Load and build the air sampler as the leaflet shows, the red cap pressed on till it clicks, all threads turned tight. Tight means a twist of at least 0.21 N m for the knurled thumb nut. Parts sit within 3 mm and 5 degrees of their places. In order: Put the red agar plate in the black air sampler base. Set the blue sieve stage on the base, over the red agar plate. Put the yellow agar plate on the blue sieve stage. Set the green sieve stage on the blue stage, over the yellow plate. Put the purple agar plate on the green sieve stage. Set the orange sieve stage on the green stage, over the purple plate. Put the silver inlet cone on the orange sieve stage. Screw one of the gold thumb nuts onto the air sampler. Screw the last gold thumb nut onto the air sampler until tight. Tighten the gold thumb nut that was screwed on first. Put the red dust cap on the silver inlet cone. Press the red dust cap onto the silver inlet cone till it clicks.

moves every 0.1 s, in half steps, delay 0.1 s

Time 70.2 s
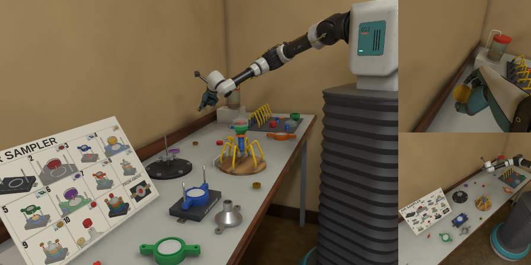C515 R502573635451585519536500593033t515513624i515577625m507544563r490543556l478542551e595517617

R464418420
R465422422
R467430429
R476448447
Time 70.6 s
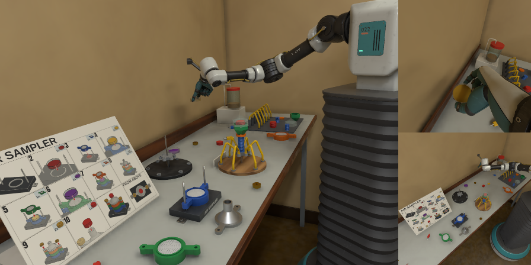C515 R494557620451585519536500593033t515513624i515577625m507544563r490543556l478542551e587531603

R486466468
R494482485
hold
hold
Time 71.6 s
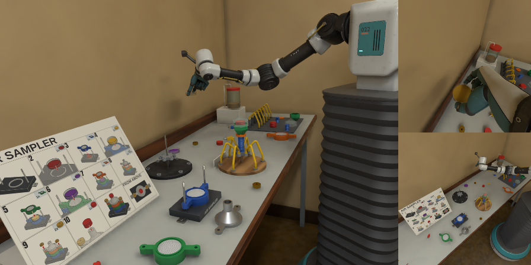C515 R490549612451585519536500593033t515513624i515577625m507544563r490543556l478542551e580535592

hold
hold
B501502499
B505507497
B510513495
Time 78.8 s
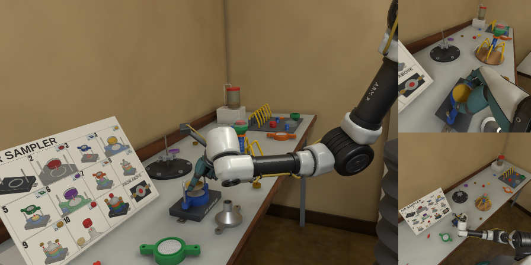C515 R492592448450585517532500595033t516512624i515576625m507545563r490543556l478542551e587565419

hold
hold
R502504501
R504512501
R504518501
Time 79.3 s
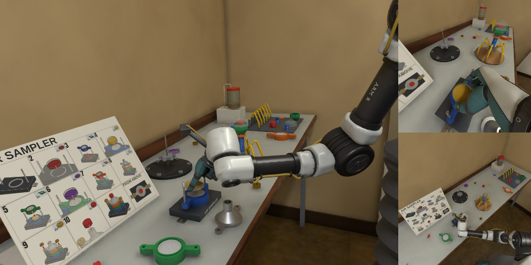C515 R492593447450585517532500595033t516512624i515576625m507545563r490543556l478542551e587565418

R504518501
R502516501
R501512498
R501506498
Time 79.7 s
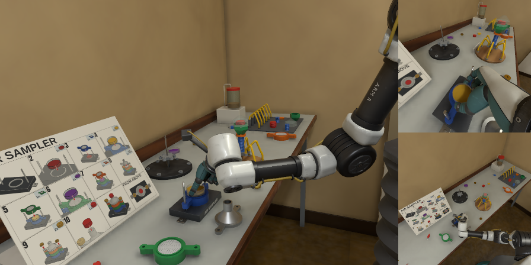C515 R492597448450585517532500595033t516512624i515576625m507545563r490543556l478542551e588565418

hold
hold
Rt500508499i500492499
Rt500501500i500500501
Rt500498500i500502500
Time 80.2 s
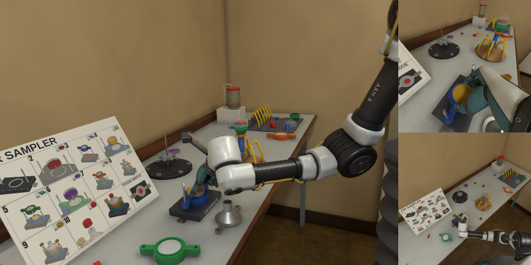C515 R492598448450585517532500595034t516512624i515577625m507545563r490543556l478542551e588565417

Rt500496500i500504500
Rt500492500i500509500m500499503r500499502l500499501
Ri500510500m500498507r500498506l501498505
Rt500498500i500506500m500498507r500499505l500498504
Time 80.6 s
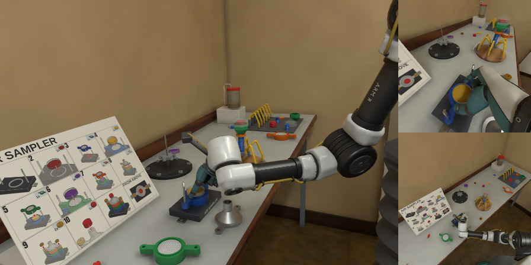C515 R492598448450585517532500595043t516506624i515584626m507545564r490542557l478541551e588565417

Rm500499507r500499503l501498506
R501490498r500499505
R503478497t499501500m499501503l501500504
R506458496r500500504l500500502
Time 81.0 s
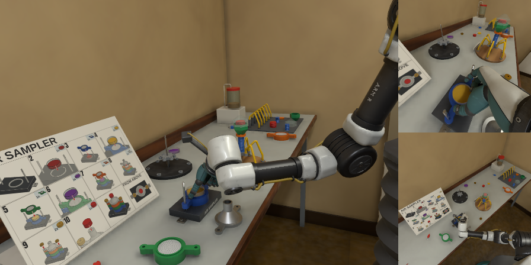C515 R492597448450585517532500595045t516505624i515588626m507543573r490540563l479539558e588565418

R508436494m500500501
R503416484500498500500m500500501l500500501
R495406466498494499500
R484410444499492497500
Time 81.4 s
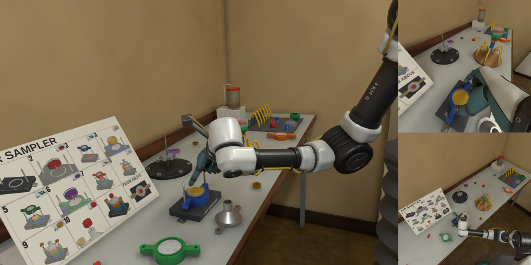C515 R493584446449585516531500595045t515506624i515588626m506544574r490540566l478539559e587564420

R477428420499492496500
R468452402498490493500
R465476393499490491500
R462492390498492487500
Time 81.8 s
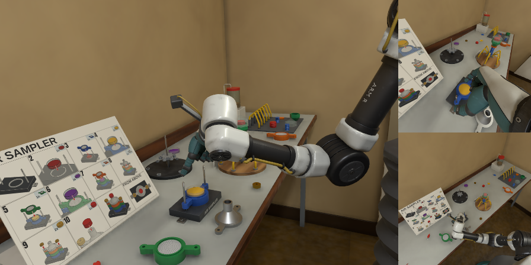C515 R488572430452587512525500597045t515506624i515588626m506544574r490540566l478539560e578565408

R462498390497492484500
R463502392495492479500
R465512399495492473500
R470526416495492466500
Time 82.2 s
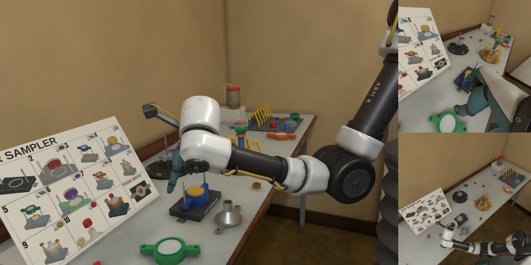C515 R480572408463592508519500598045t515506624i515588626m506544574r490540566l478539560e568563385

R477542439493492464500
R483554458494494462500
R486560468493494464500
R490564475495494471500
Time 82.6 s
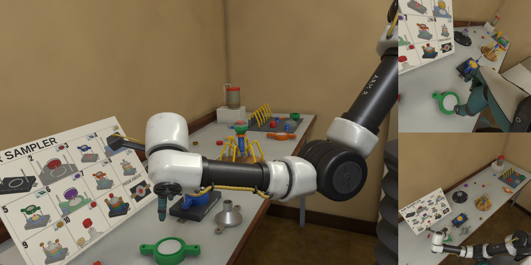C515 R476582397487599503515499599045t515506624i515588626m506544574r490540566l478539560e558556375

R495568484496496480500
R499560491498498489500
R501544496
R503528499
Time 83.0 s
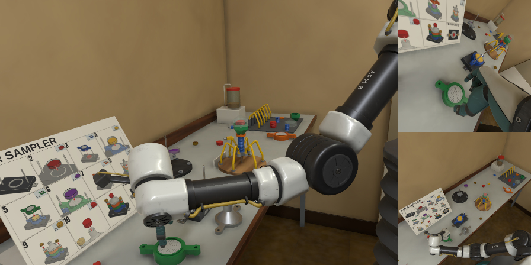C515 R475595394501600500512500599045t515506624i515588626m506544574r490540566l478539560e552551374

R503516499
R503506499
hold
hold
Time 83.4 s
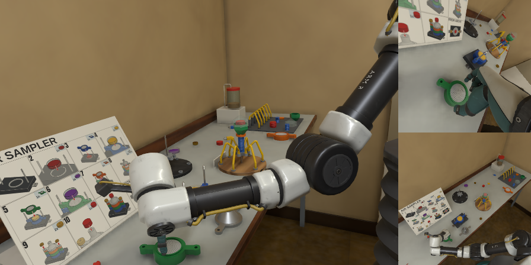C515 R475599394500600500512500599045t515506624i515588626m506544574r490540566l478539560e553551374

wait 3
Ri500501500m500500501
Rt500496500i502505500m500501511
Rt500490500i505512500m499510532
Rt500485499i506513500m499539547
Rt500486499i506512499m500559539
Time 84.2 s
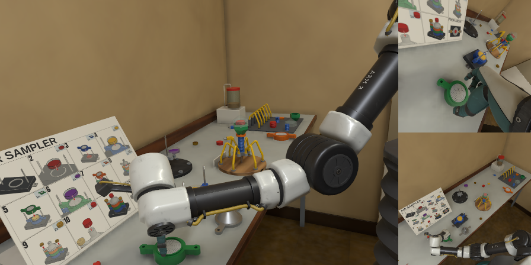C515 R475599394500600500512500599057t515499625i518596626m505547596r490540566l478539560e553551374

Ri504507498m501545519
Rm501526502
Rm501512499
hold
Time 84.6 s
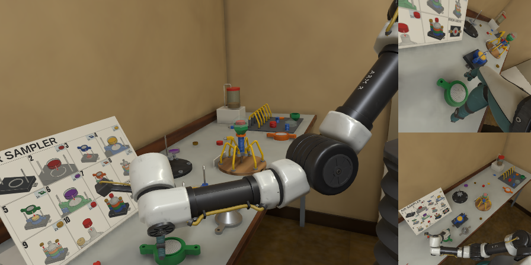C515 R475599394500600500512500599096t515489623i523602625m506600625r490540566l478539560e553551374

hold
Rm500501500
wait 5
R502508501t500503501i501501500m500496500
R502520501
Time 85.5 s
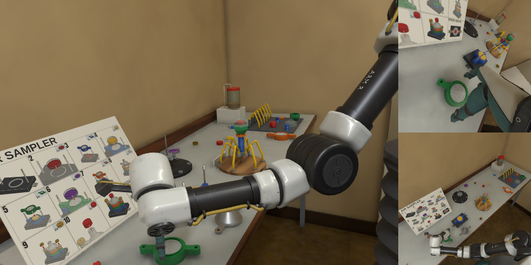C515 R475599394500600500512500599096t515488623i523602626m506606625r490540566l478539560e553551374

R504528501
R503528499
R503526499
R503522499
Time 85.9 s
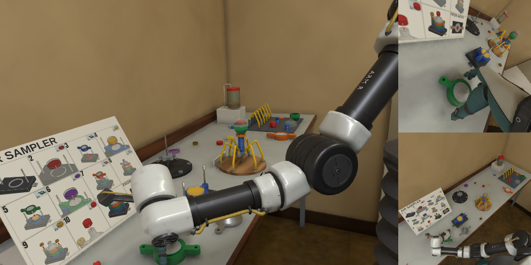C515 R475605394500600500512500599096t515491624i524603625m506603625r490540566l478539560e553551374

hold
R503502499
hold
Rt500513500i500490500m500488500
hold
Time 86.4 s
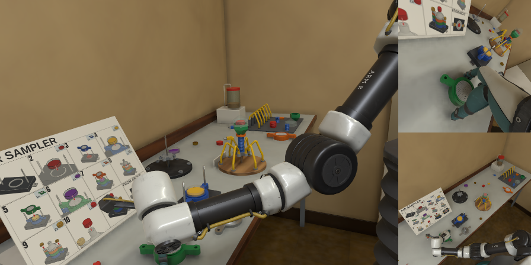C515 R475608394500600500512500599096t515491624i524603625m506603625r490540566l478539560e552551374

Rt500512500i500490499m500488500
Rt500504500i500491499m500495500
Rt500502500i500495500m500499500
Rt500507500i500499500m500499500
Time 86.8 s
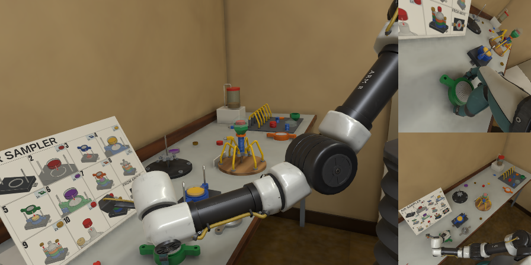C515 R475608394500600500512500599072t515503624i524590625m506591625r490540566l478539560e552551374

Rt501518500i499497501m500495500r500500498l501500498
Rt501525498i499492500m500490499r500500497
Rt502525498i499488500m500488498l501500497
Rt501523498i499487500r500500497
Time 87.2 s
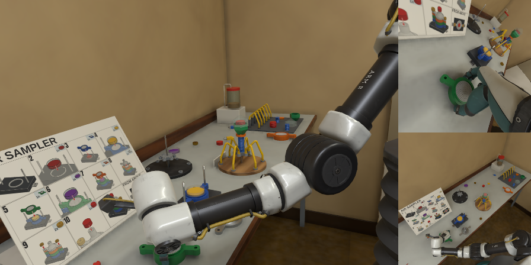C515 R475608394500600500512500599069t515506624i524591625m506591625r490540564l479539558e552551374

Rr500500497l501500497
Rm500488499
Rr500500497l500501498
R503494499l500500498
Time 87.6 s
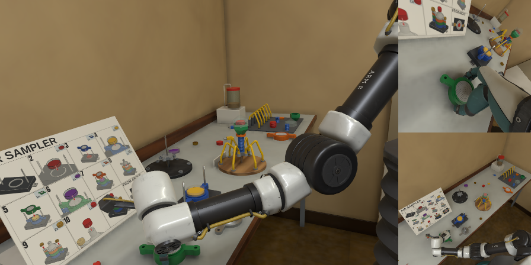C515 R475608394500600500512500599069t515506624i524590625m506590625r490540561l479539555e552551374

R503484499
R503470499r500501498l500501498
R503452499500498500500
R503434503500492500500
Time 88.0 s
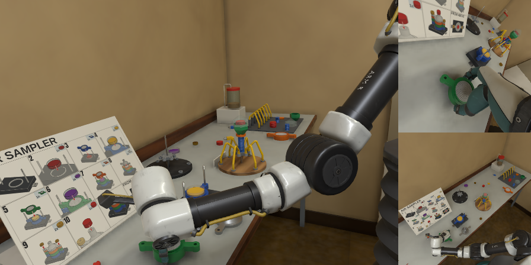C515 R475604394500600500512500599069t515506624i524590625m506590625r490540558l479540553e553552374

R506420508500480500500r500501498l500501499
R507410515500470500500
R509406518500464500500
R508404520502462501500r500502499
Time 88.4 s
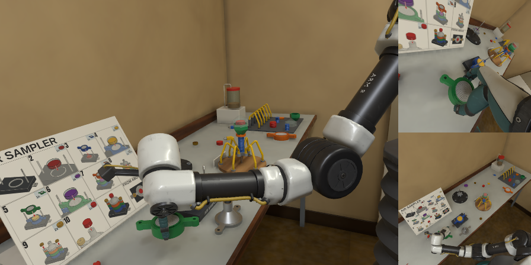C515 R476589396500600500497500600069t515506624i524590625m506590625r490542556l478541551e556554375

R507404522502460501500
R509408524500460500500
R512418534500460500500
R517436548500460500500
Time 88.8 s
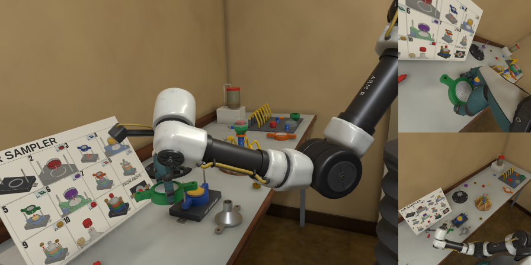C515 R477571401500600500470500595069t515506624i524590625m506590625r490543556l478542551e558556379

R526460572500460500500
R529478593500460500500
R532490604502462501500
R532494604502462501500
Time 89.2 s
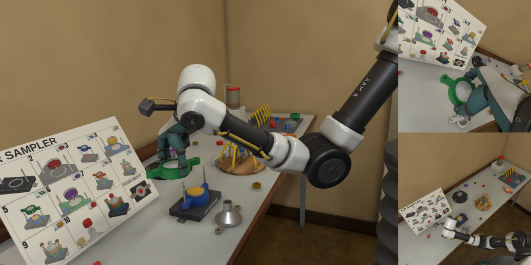C515 R482564416500600500445500584069t515506624i524590625m506590625r490543556l478542551e562559396

R531498593500464500500
R528500579500468500500
R523506567500470500500
R520518558500470500500
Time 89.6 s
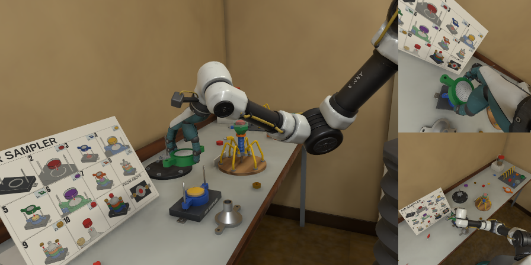C515 R488565435500600500427500568069t515506624i524590625m506590625r490543556l478542551e575554430

R518528551500470500500
R514538539498472499500
R510544531498476499500
R504542518499484502500
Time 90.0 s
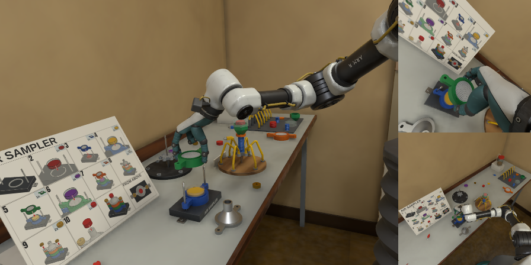C515 R491572445500600500414500552069t515506624i524590625m506590625r490543556l478542551e588532458

R501532509499492502500
R500520500
R500512500
hold
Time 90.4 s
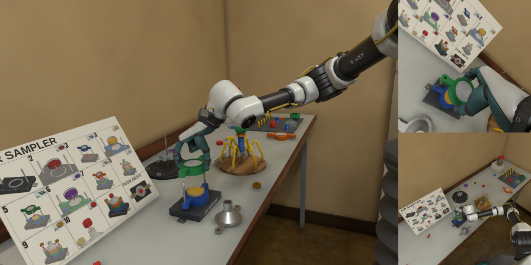C515 R492578447500600499412500547069t515506624i524590625m506590625r490543556l478542551e591527461

hold
hold
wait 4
R501502498
R502506501503500499500
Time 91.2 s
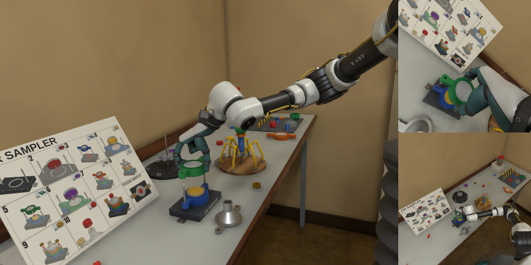C515 R491579447500600499412500547069t515506624i524590625m506590625r490543556l478542551e591529461

R501508503
R499504502
hold
R501498496
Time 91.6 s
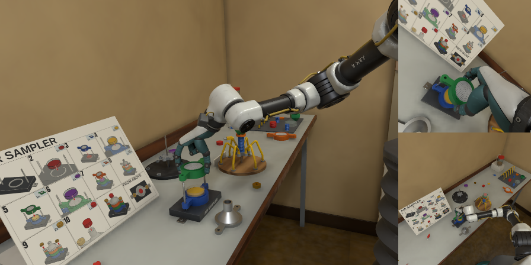C515 R492581448500600500412500547069t515506624i524590625m506590625r490543556l478542551e592532459

hold
hold
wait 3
R500500500499500502500
R500504500
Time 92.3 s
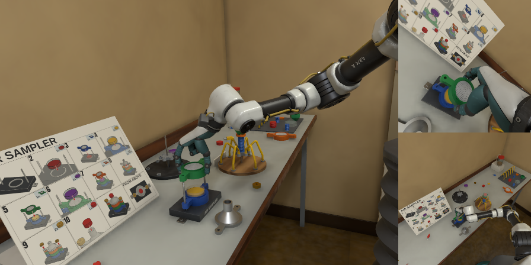C515 R492581447500600500412500547069t515506624i524590625m506590625r490543556l478542551e592532459

R500506500
R499508497
R499506497
R501506498
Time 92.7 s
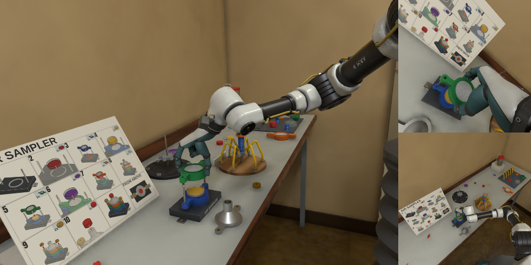C515 R492583448499600500412500547069t515506624i524590625m506590625r490543556l478542551e592533458

hold
R501500498
hold
hold
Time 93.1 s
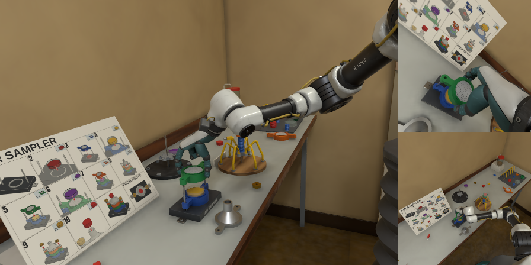C515 R492584448499600500412500547069t515506624i524590625m506590625r490543556l478542551e593535457

hold
R501506498t500523498
R501520498
R501534498
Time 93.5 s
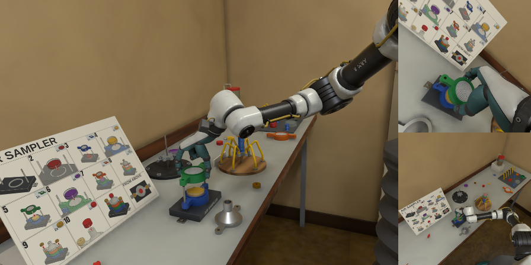C515 R492585448499600500412500547069t515506624i524590625m506590625r490543556l478542551e593536457

R501542496
R501540496
R499534497
R501524498
